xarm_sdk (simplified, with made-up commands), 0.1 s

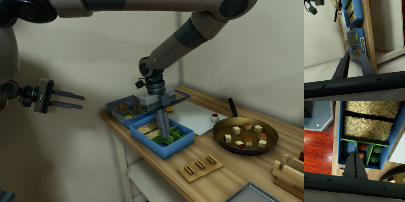R 244 -496 64, -14 -12 -98, 66 -75 0, 3. L 374 -139 158, 42 -79 -44, -25 37 -89, 30. Base. Camera -440 -532 512, 91 10 -41, 7 -99 -9
right.set_servo_cartesian([244.0, -495.7, 64.3, -179.8, 10.4, 41.4])
right.set_gripper_position(20)
left.set_servo_cartesian([374.5, -139.0, 157.7, -116.4, -2.3, -150.9])
left.set_gripper_position(199)
base.move(0.0, 0.0, 0.0)

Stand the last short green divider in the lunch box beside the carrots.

right.set_servo_cartesian([245.9, -493.9, 47.0, -179.8, 10.0, 41.5])
right.set_gripper_position(0)
left.set_servo_cartesian([375.3, -138.8, 157.4, -116.4, -2.3, -150.9])
